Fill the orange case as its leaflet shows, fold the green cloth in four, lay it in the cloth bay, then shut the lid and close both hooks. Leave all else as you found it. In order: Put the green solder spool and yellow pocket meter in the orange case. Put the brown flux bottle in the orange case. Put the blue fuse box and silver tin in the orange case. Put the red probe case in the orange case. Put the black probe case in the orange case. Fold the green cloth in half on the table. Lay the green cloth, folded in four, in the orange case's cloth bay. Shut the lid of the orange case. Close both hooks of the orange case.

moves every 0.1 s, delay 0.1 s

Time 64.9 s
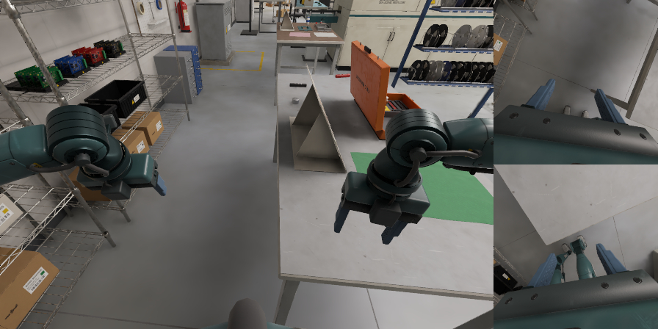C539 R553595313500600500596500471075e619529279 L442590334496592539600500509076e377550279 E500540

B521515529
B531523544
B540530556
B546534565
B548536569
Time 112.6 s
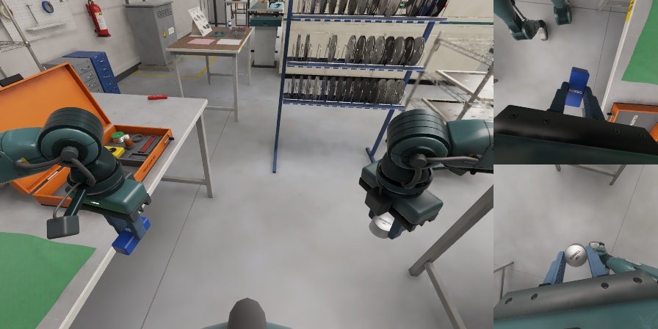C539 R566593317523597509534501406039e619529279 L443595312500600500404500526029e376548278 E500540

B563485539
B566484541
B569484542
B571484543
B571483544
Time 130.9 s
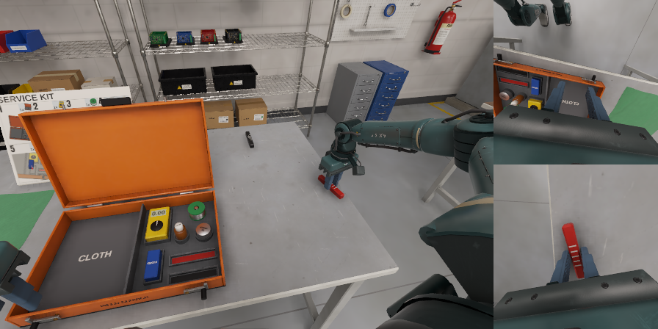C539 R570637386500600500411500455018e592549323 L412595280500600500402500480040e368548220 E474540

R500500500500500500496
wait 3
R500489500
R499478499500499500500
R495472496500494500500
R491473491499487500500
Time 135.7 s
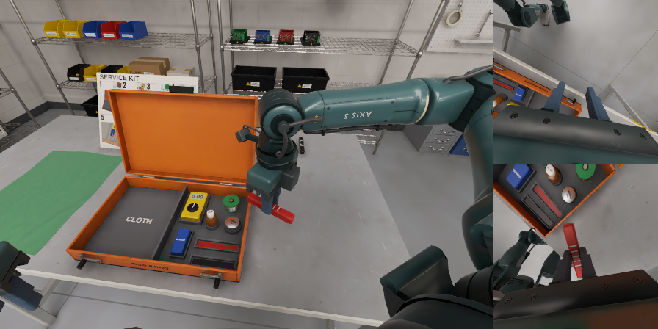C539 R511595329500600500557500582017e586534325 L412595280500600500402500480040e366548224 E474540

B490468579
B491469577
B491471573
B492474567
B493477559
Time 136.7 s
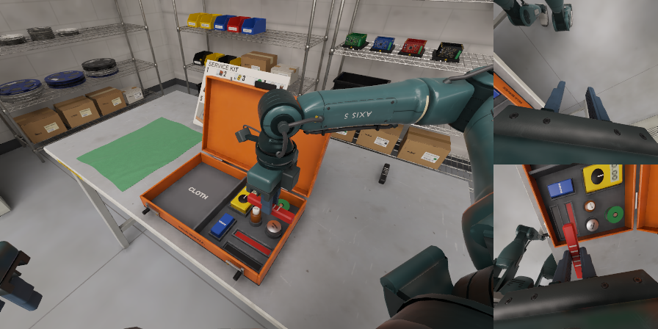C539 R511595329500600500557500582017e586534327 L412595280500600500402500480040e368548221 E474540

hold
hold
hold
hold
R497510501
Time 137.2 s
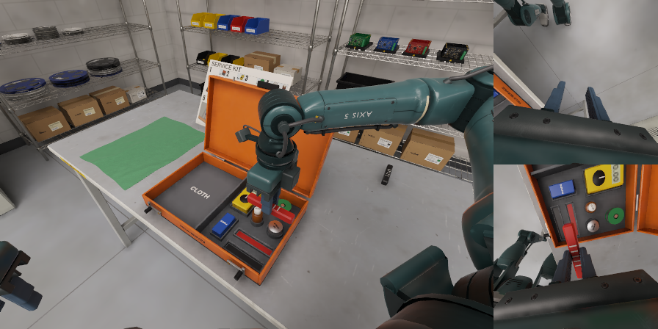C539 R511595329500600500557500582017e585534327 L412595280500600500402500480040e368548220 E474540

R494522503
R490534506
R488541507
R488542507
R489539506
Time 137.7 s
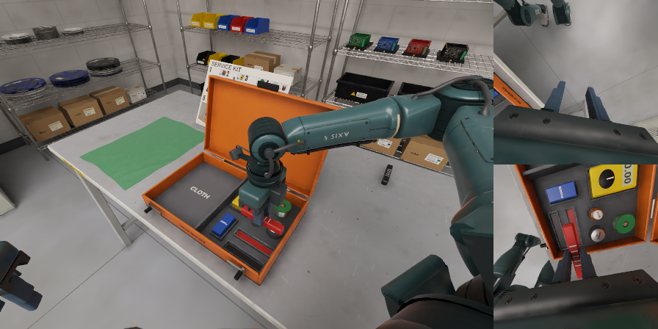C539 R506612332500600500558500582017e579541331 L413595280500600500402500480040e368548220 E474540

R491531505
R494522503
R497511502
Re497498501
hold
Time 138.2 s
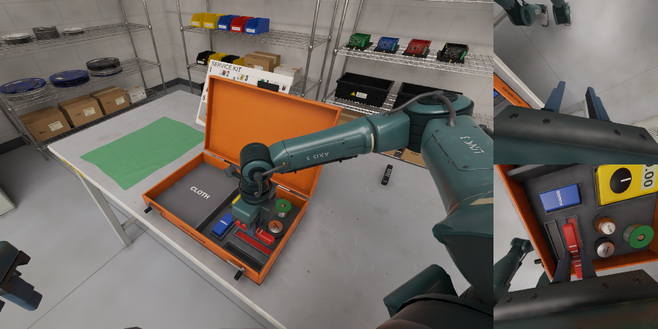C539 R503622334500600500558500582017e575546332 L412595280500600500402500480040e368548220 E474540

hold
hold
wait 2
R500508500501500500500
R500516501
R500520501
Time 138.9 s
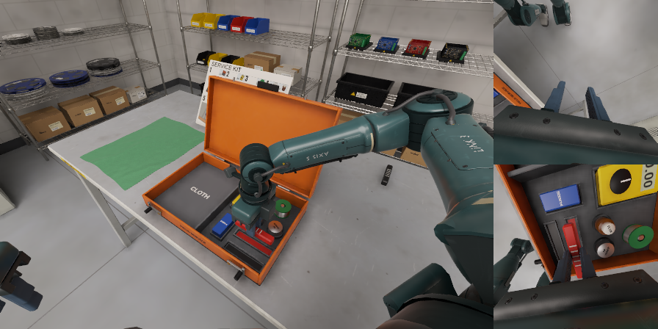C539 R503624334500600500557500582017e574546333 L412595280500600500402500480040e368548220 E474540

R500520501
R500518501
R500516500
R500513500
R500510500
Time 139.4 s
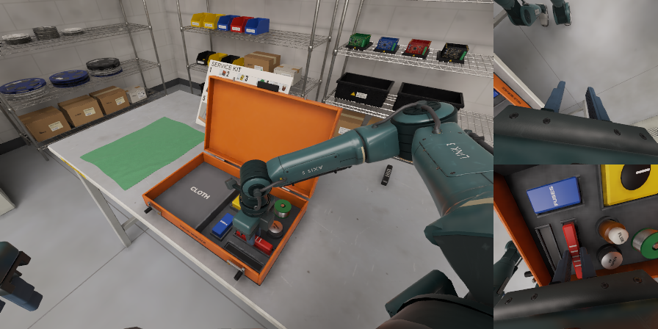C539 R503634334500600501557499582017e572550333 L412595280500600500402500480040e368548220 E474540

R500505500
R500502500
hold
hold
R500502500500500500511
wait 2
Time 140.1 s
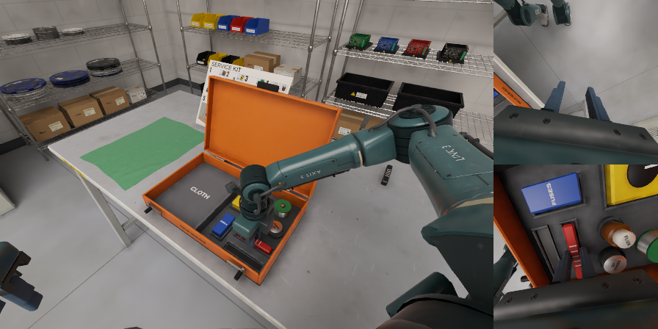C539 R503636334500600501558499582021e571552333 L412595280500600500402500480040e368548221 E474540

hold
R500493500
R500482500
R501471501501501501500
R503466502501503501500
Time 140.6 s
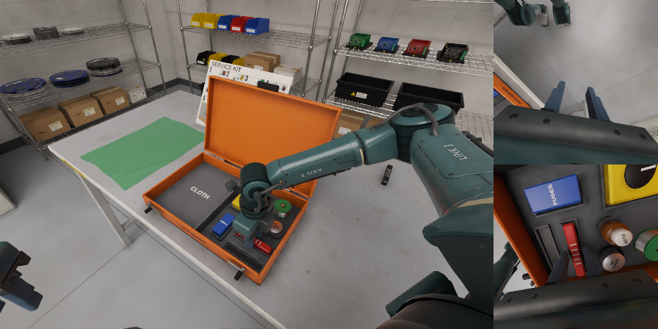C539 R503631334500600501558499582028e574549333 L412595280500600500402500480040e368548220 E474540

R507459505502507501503
R511451508502511502500
R513444510503513502504e523475490 Le500501500
R514441511503514502500e521474489
R514441511503514503500
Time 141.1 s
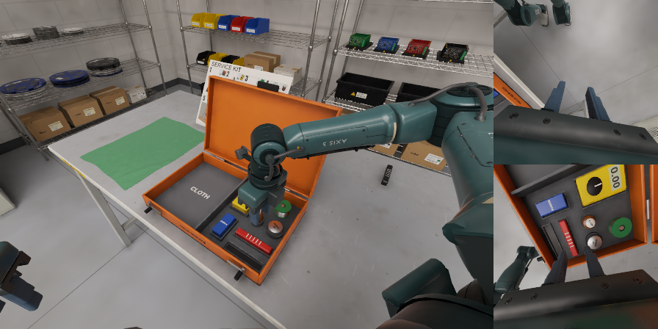C539 R507609337497600505569498572033e582540329 L412595280500600500402500480040e368548220 E474540

R515441511503514503500
R516440512504515502504
R516440513504515502500
R521444515504515503500
R529451520504516503500
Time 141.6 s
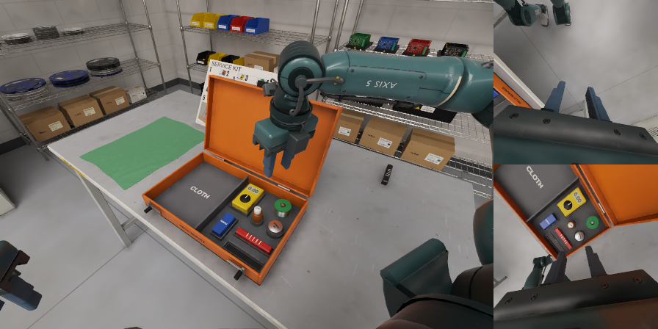C539 R516573344494599514587499549037e594529321 L413594280500600500402500480040e368548221 E474540

R539463525504516502504
R547476530504515501500e523501480
R552488532504513500500
R555497533504512500500
R555502533504511500504
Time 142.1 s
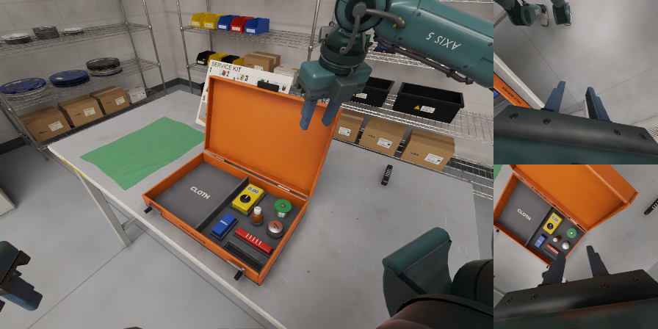C539 R537559357495597522597499526041e603530313 L412595280500600500402500480040e368548220 E474540

R555503533504511500500
R555502532504511500500
R555502533504512500500
R555502533505512499504
R555503533505511499500
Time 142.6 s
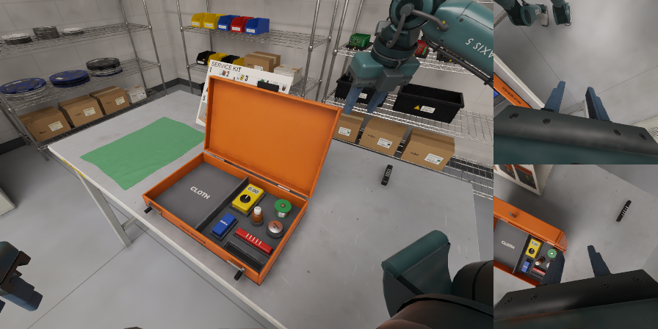C539 R570560376500596529600499503049e611536304 L412595280500600500402500480040e368548220 E474540

R555503533504511500500
R555504533504512500500
R553509532505512500504
R551519530505513500500
R545532525505513499500
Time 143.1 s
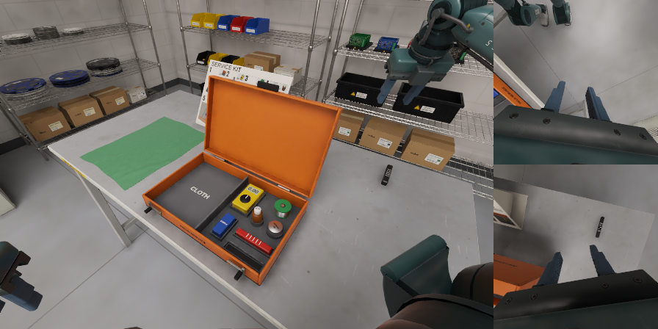C539 R596563391506594535599500483053e611536304 L412595280500600500402500480040e368548220 E474540

R536545519505513498500
R528554513504512498500
R521559509504511498500
R517562506504511498500
R515562504504511499500
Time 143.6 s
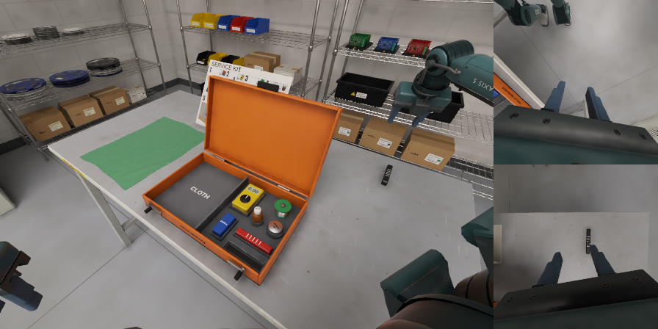C539 R615586399517591539592499461053e611539304 L412595280500600500402500480040e368548220 E474540

R514559504503510499500e493504510 Le499500500
R513552504503508499500
R511541504503507499500
R508532501501505499500
R504518501501503500500
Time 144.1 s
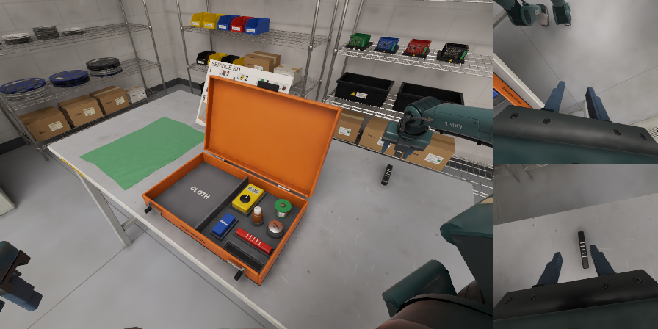C539 R623615401526588540584500446053e608543309 L413595280500600500402500480040e368548220 E474540

R502507500
hold
hold
hold
hold
R502511499500501500496
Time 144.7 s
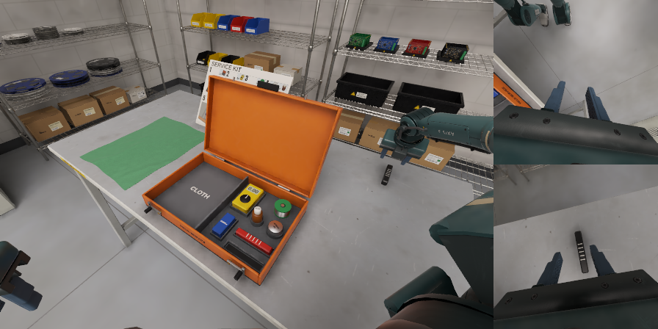C539 R624620402527588540583500444053e606544310 L412595280500600500402500480040e368548220 E474540

R504523498
R505529498499501500496
R504528498
R502524499500501500496
R501519500
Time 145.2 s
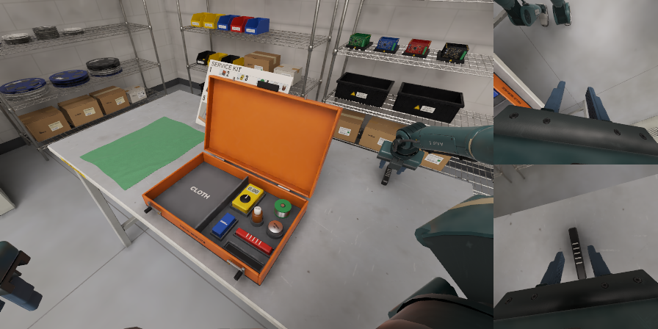C539 R626632401527588539582500442041e603548313 L412595280500600500402500480040e368548220 E474540

R500511500
hold
hold
R500499500500500500496
hold
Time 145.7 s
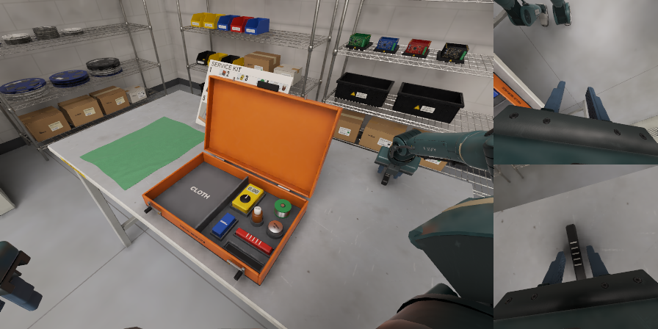C539 R626636401528588539581500442037e601550315 L412595280500600500402500480040e368548221 E474540

R500500500500500500496
hold
R500500500500500500496
hold
R500500500500500500496
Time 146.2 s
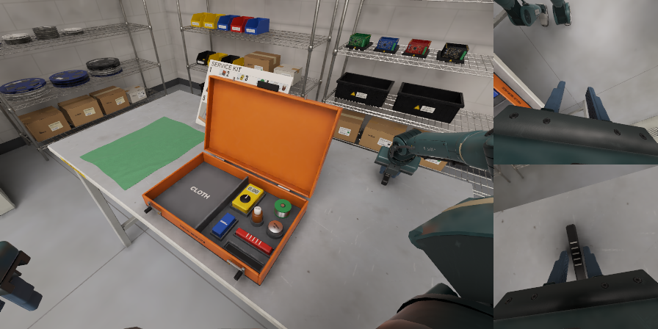C539 R626636401528588539581500442029e601550315 L412595280500600500402500480040e368548220 E474540

hold
R500500500500500500496
hold
R500500500500500500496
hold
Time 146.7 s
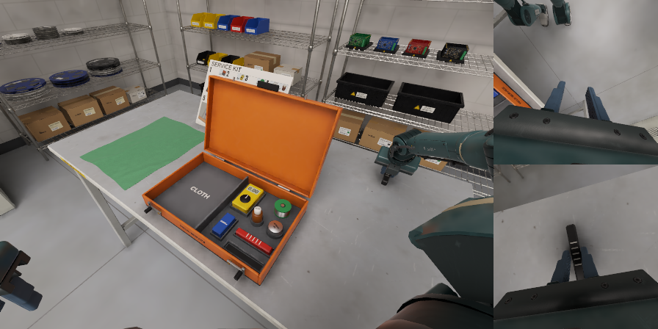C539 R626636401528588539581500442018e601550315 L412595280500600500402500480040e368548220 E474540

R500500500500500500496
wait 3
R500489500
R499478498
R493472493500502500500
R485475486500506500500
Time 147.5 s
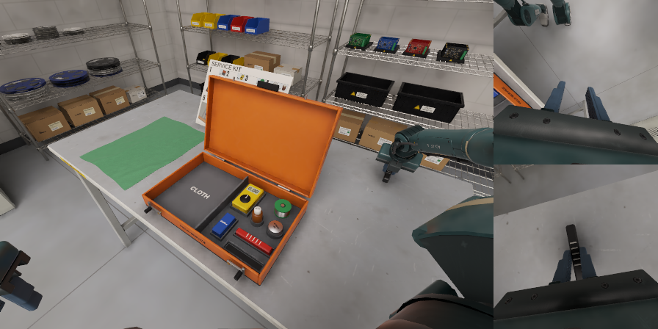C539 R626631400528588539581500442017e603548313 L412595280500600500402500480040e368548220 E474540

R474484475499511500500
R465492466500514500500
R459496461500516500500
R457497459500517500500
R456498459499517500500
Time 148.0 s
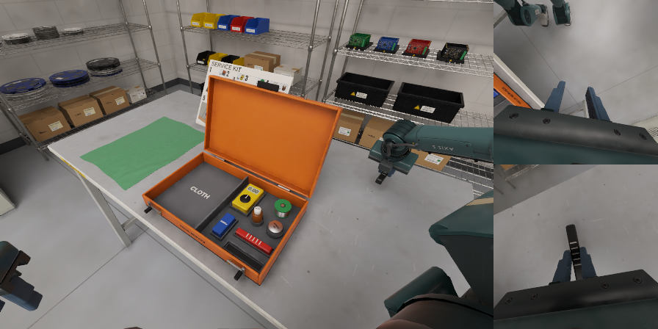C539 R611623387535588533568500427017e611543304 L412595280500600500402500480040e368548221 E474540

R457498458499518500500
R457499457499518500500
R456499457499517500500
R455499457499517500500e491499515
R455498457499518500500e487498519
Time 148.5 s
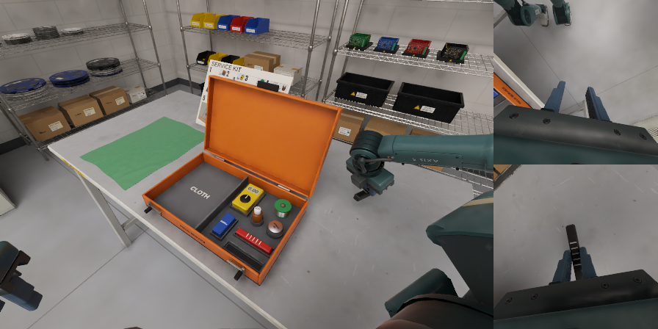C539 R588621365544587521542501409017e611543304 L412595280500600500402500480040e368548221 E474540

R455498457499518500500
R456499457499517500500
R455499457498517500500
R454498458499518500500
R452497461499518500500
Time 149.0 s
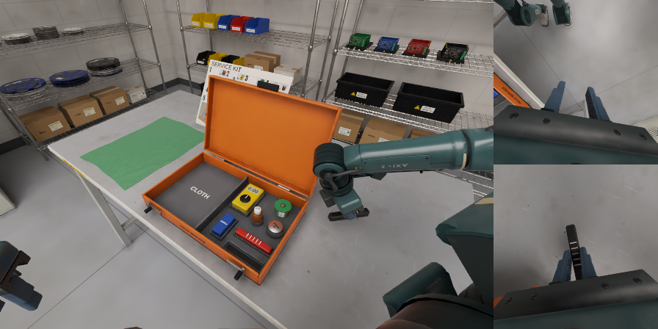C539 R564620343548588507512501401017e603543314 L412595280500600500402500480040e368548221 E474540

R449496466499518500500e461504530
R446496473499518500500e456504530
R443495481499518500500e451504528
R441494489499518500500
R439494496500518500500
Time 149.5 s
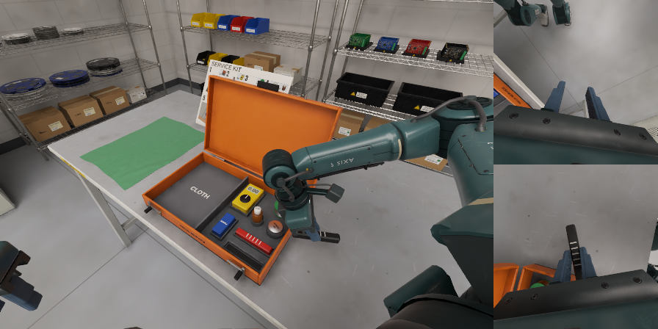C539 R537618327548587490480500402017e582546329 L412595280500600500402500480040e368548221 E474540

R439498499500518501500
R441501499500517501500
R448506498500515501500
R455510497501512500500
R467512498501508500500
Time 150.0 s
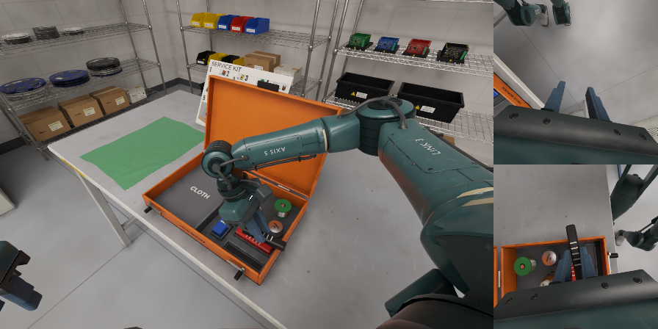C539 R506617325542587475450499413017e555550337 L413595280500600500402500480040e368548220 E474540

R479510498500505501500
R490506499500503501500
hold
hold
R500500500
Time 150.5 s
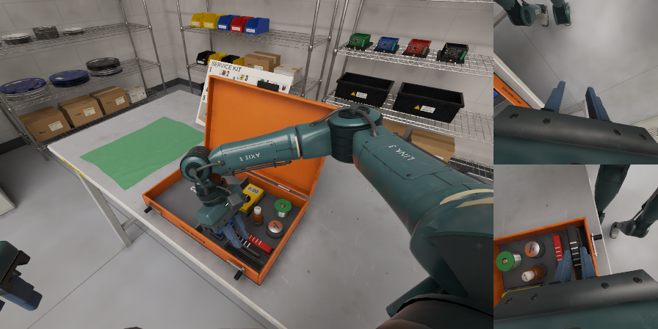C539 R496621324539588472443500418017e546554336 L412595280500600500402500480040e368548221 E474540

hold
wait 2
R501508499
R502516499
R502520499
R501519500
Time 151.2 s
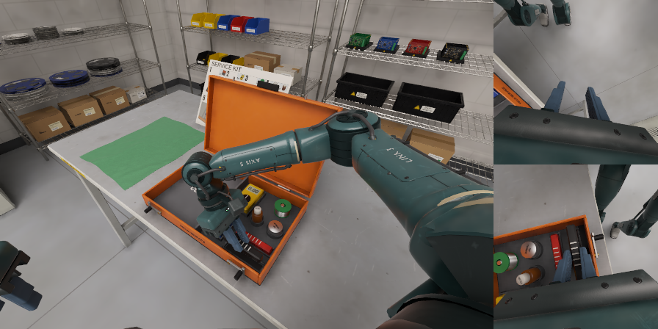C539 R496626324540587472443500418017e546555336 L412595280500600500402500480040e368548220 E474540

R501518499
R501516500
R500513500
R499510500
R499505500
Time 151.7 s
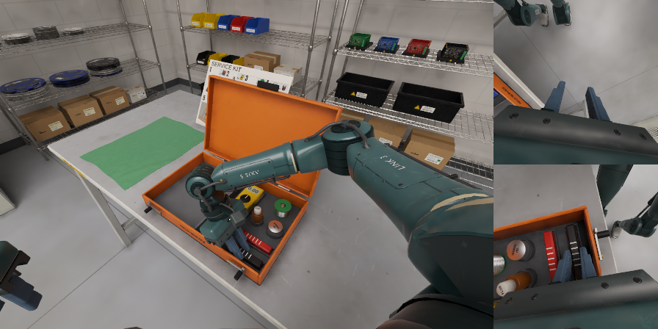C539 R496634324540587472443500418017e545560335 L412595280500600500402500480040e368548220 E474540

R500502500
hold
hold
R500503500500500501511
hold
hold
